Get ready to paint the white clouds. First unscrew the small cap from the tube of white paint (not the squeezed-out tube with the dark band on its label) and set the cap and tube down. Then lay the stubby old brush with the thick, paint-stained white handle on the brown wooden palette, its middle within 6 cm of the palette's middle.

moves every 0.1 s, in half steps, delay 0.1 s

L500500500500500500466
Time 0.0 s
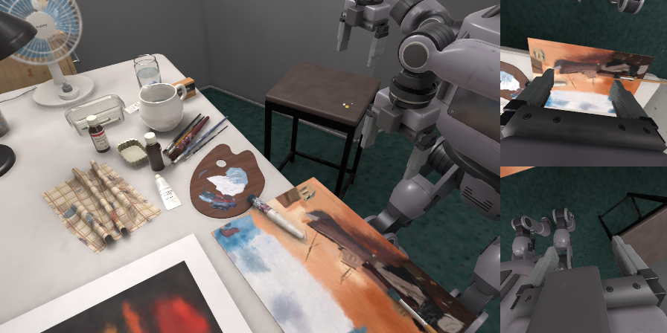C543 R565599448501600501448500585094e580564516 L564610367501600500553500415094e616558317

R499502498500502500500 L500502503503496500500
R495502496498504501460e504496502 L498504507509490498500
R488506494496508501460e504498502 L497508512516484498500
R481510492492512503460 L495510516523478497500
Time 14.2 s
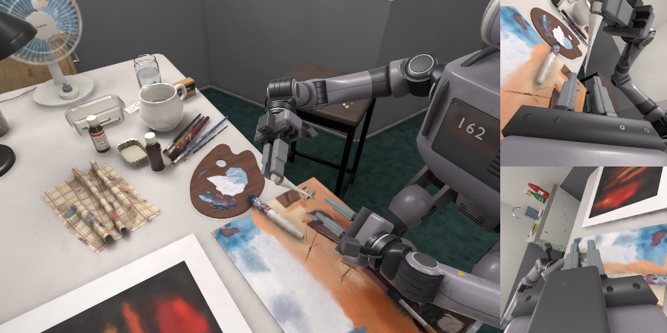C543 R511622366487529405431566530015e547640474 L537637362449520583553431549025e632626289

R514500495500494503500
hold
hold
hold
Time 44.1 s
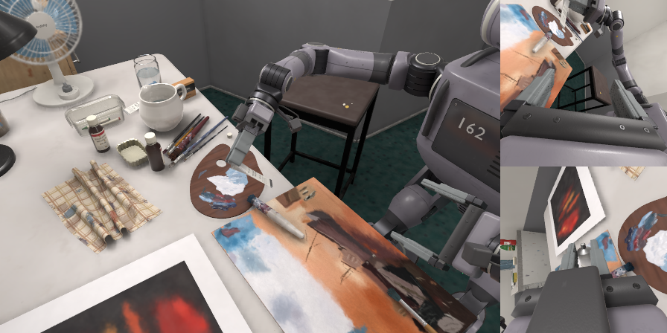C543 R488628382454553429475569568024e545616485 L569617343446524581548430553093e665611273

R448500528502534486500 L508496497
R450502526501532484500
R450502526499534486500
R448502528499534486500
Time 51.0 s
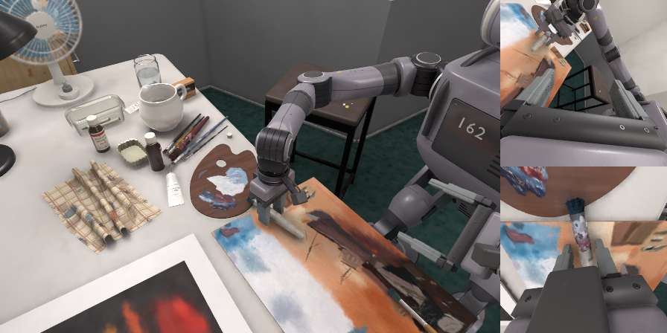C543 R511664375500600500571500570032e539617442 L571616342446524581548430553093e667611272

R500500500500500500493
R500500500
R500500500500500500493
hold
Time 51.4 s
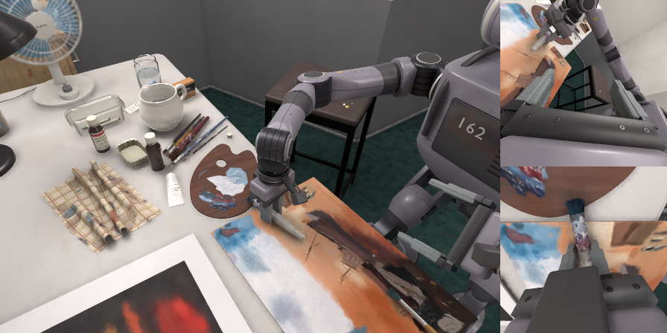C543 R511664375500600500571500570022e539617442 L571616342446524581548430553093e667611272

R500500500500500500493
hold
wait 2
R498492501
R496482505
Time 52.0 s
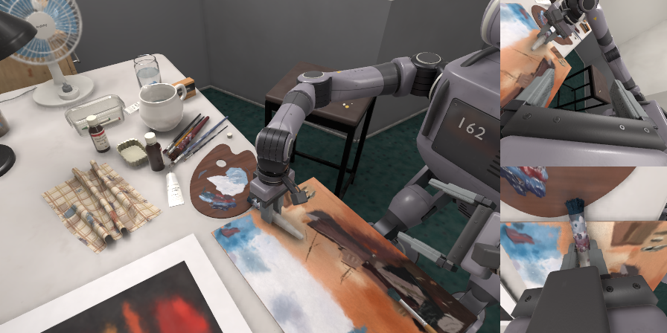C543 R511664375500600500571500570021e539617442 L571616342446524581548430553093e667611272

R490470513
R480464523
R465466540
R452474555
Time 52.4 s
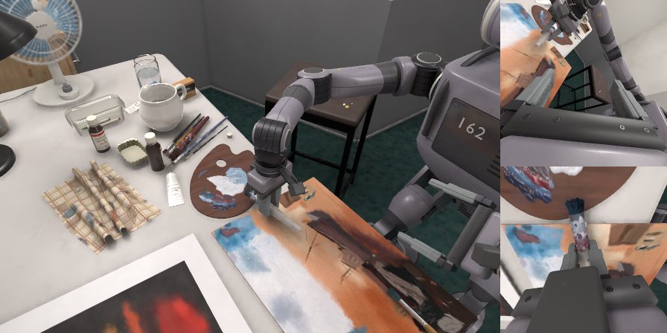C543 R508658379500600500571500570021e539613444 L571616342446524581548430553093e667611272

R439488568
R432496575
R428500581
R430502579
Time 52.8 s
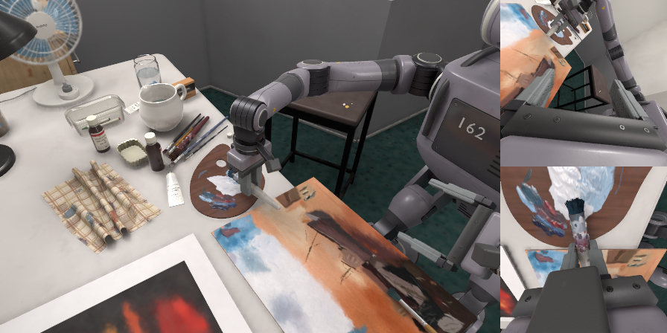C543 R495656393500600500571500570021e538612451 L571616342446524581548430553093e667611272

R435508573
R442514562
R455522547
R470530533
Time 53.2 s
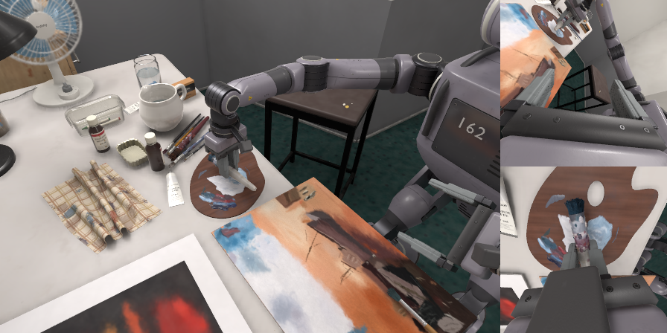C543 R483657407501600500571500570021e538611453 L571616342446524581548430553093e667611272

R483532518
R492528509
R498518501
R500510500
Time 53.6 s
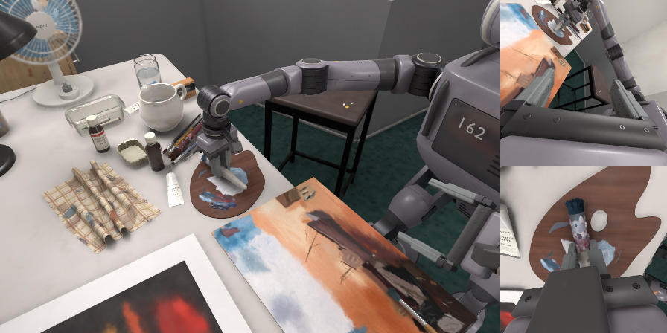C543 R479663412500600500571500570021e538613452 L571616342446524581548430553093e667611272

hold
hold
R500500500500500500524
hold
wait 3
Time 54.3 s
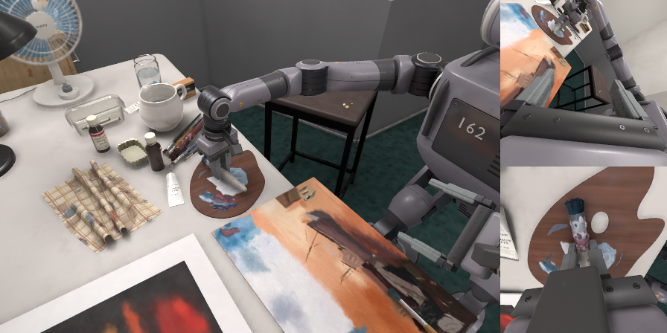C543 R479665412500600500571500570021e538614453 L571616342446524581548430553093e667611272

hold
hold
R500492500
R502480499
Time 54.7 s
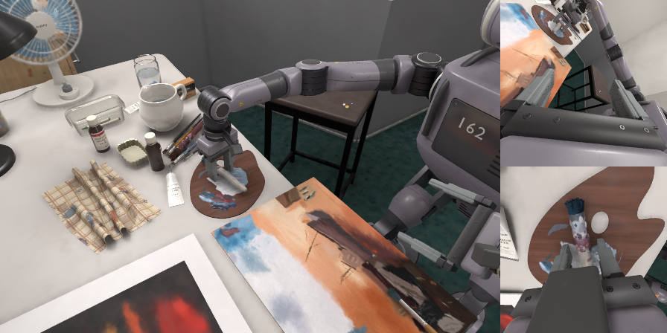C543 R479664412500600500571500570045e538614453 L571616342446524581548430553093e667611272

R503460500
R508446501500500500540
R518430504500500500540
R531422507500500500540
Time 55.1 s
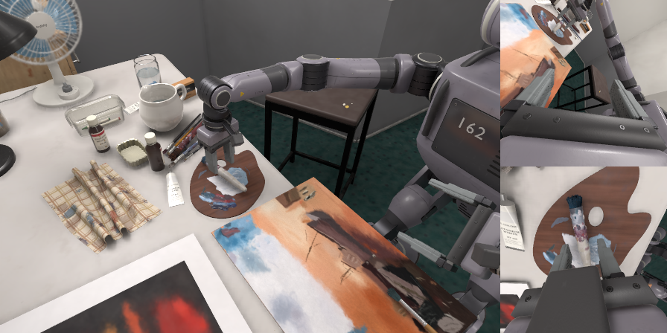C543 R480655412500600500571500570045e538611453 L571616342446524581548430553093e667611272

R544416511500500500540
R552420515500500500540
R552428515500500500513e506470541
R548440513e509464538
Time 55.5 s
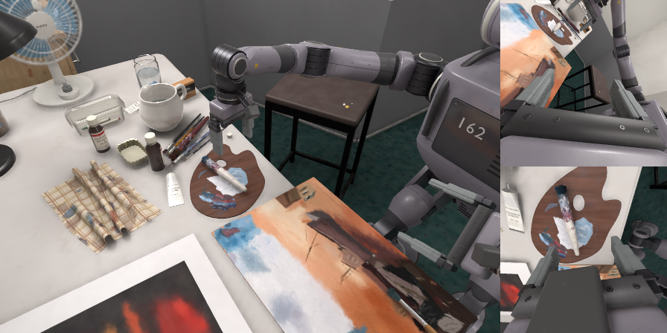C543 R489638414499600500571501570094e539605461 L571616342447524581548430553093e667611272

R535456509e510466525
R522472506
R510488503500500497500
R504496502
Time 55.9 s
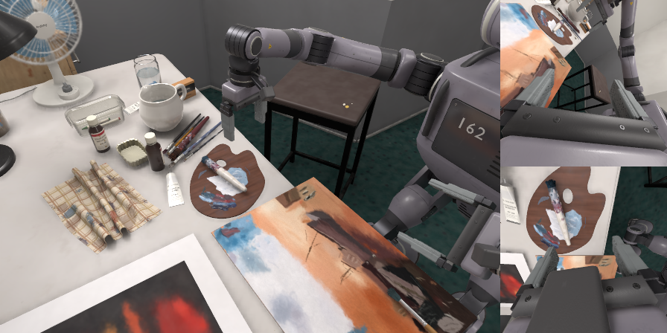C543 R496630416499600500571500570094e541599467 L571616342447524581548430553093e667611272

hold
hold
hold
hold
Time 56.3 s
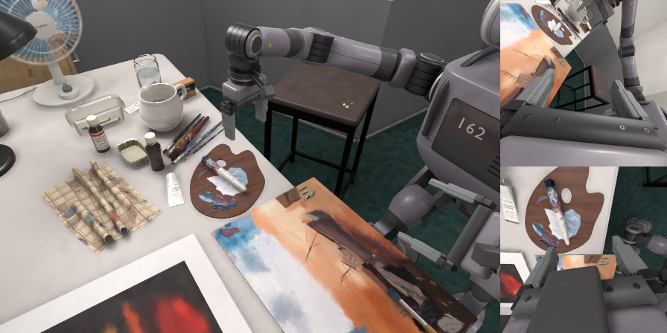C543 R496630416500600500571500570094e541599467 L571616342446524581548430553093e667611272

hold
hold
hold
hold
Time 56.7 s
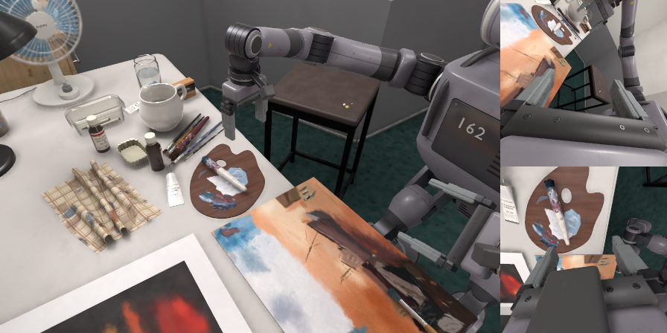C543 R496630416500600500571500570094e541599467 L571616342446524581548430553093e667611272

done
